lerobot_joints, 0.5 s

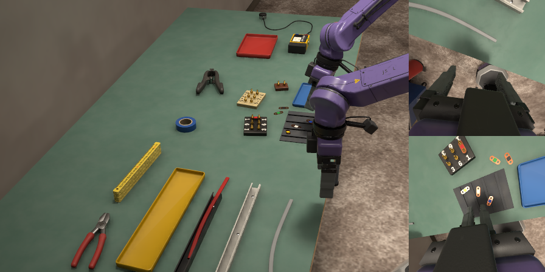R joints 149 -12 21 93 5 -43 59, 558 -39 86, 28 8 -96, -31 -94 -16, 17. L joints 149 26 8 89 -9 -75 29, 540 340 111, 0 0 -100, 0 -100 0, 94. Torso joints 669. Camera 644 1345 880, 14 -83 -55, -99 -13 -5
{"right_j1.pos": 148.8, "right_j2.pos": -12.0, "right_j3.pos": 21.1, "right_j4.pos": 93.3, "right_j5.pos": 5.0, "right_j6.pos": -43.0, "right_j7.pos": 58.9, "right_grip.pos": 18, "left_j1.pos": 149.1, "left_j2.pos": 25.9, "left_j3.pos": 8.4, "left_j4.pos": 89.2, "left_j5.pos": -8.7, "left_j6.pos": -75.1, "left_j7.pos": 29.1, "left_grip.pos": 100, "t1.pos": 669.1}

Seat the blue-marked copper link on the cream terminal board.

{"right_j1.pos": 149.5, "right_j2.pos": -12.9, "right_j3.pos": 19.8, "right_j4.pos": 91.9, "right_j5.pos": 2.5, "right_j6.pos": -50.1, "right_j7.pos": 52.8, "right_grip.pos": 18, "left_j1.pos": 149.0, "left_j2.pos": 25.9, "left_j3.pos": 8.4, "left_j4.pos": 89.3, "left_j5.pos": -8.8, "left_j6.pos": -75.0, "left_j7.pos": 29.1, "left_grip.pos": 100, "t1.pos": 669.9}
